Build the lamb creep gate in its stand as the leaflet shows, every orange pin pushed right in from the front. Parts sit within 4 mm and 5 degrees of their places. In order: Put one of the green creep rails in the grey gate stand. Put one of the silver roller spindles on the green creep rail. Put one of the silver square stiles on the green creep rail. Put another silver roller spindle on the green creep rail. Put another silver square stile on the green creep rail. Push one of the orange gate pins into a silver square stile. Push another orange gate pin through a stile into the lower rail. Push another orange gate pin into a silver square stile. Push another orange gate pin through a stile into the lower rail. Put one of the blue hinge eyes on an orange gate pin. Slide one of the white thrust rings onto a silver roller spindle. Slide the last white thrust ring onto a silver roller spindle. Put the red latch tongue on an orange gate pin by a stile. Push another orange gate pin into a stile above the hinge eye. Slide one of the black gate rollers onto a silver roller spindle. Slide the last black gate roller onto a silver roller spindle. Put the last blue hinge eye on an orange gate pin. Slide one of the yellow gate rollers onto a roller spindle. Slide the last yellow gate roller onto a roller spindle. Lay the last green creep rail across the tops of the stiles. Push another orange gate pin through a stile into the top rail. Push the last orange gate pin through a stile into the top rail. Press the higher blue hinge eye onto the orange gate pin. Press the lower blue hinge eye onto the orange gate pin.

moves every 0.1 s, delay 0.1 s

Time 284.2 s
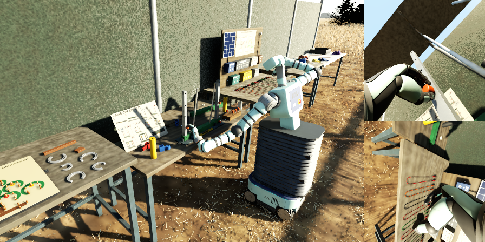C524 R744632821553569549416535541015t514520590i514559592m506536562e800610753 L508688640429501571500600499017t512476605i520448605m505446605e601693634

Lt500503500i500497500m500497500
Lt500508499i500491500m500492500
hold
Lt500504500
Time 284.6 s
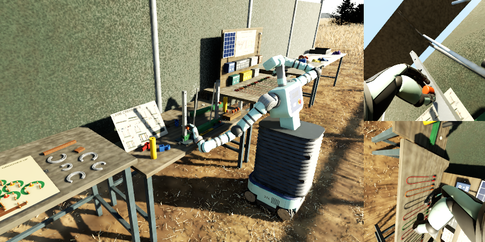C524 R744632821553569549416535541015t514520590i514559592m506536562e800610753 L508688640429501571500600499030t512483604i520440606m505439605e601693634

hold
hold
hold
L506498495
L515498487
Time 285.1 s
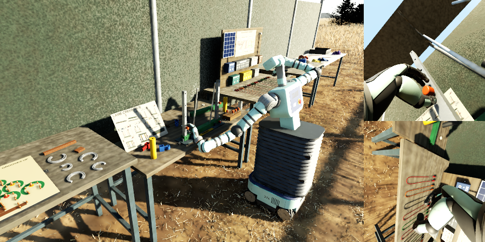C524 R744632821553569549416535541015t514520590i514559592m506536562e800610753 L509688640429501571500600499034t512484605i520438605m505438605e602694634

L521498485499501499500
L523497491499502499500
L525495507498505498500
L527492526496509497500
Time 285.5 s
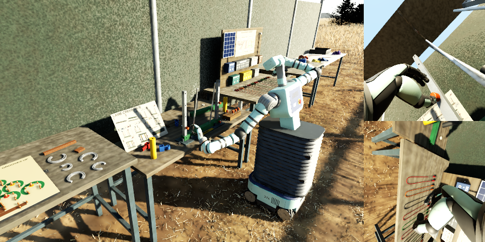C524 R744631821553569549416535541015t514520590i514559592m506536562e800610753 L519687637432504573503600497034t512484605i520438605m505438605e611701634

L529488537494511496500
L530486540493513495500e522513513
L531485538493514496500e519510509
L532483537493514496500e518508503
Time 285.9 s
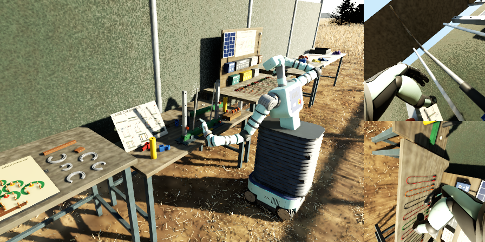C524 R744632821553569549416535541015t514520590i514559592m506536562e800610753 L532682654447517583508599485034t512484605i520438605m505438605e621707639

L533481536492514496500e516506499
L534481535491514497500e513505496
L534481534491514497500e509503494
L534481533491515497500e505502492
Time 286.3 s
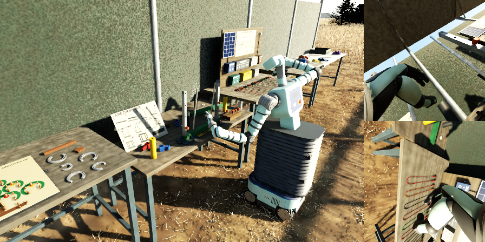C524 R744632821553569549416535541015t514520590i514559592m506536562e800610753 L548675670465531588509595470034t512484605i520438605m505438605e628710638

L535481533490515498500e502500490
L535481533490514498500e498499489
L536481532490514499500e495497490
L537483532489514499500e491496491
